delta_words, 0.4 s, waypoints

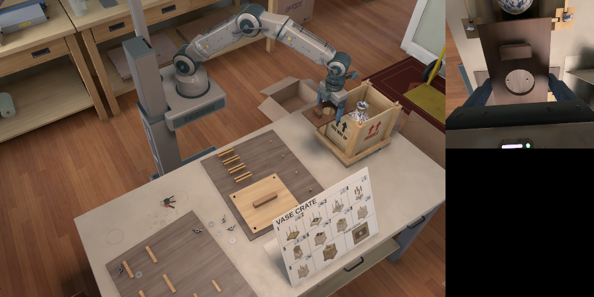R 371 1057 1061, 0 100 -1, 50 -1 -87, 99. Base. Camera 1361, -4 77 64, 100 5 0

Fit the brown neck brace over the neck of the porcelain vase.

R right 0 close 10 B606500497
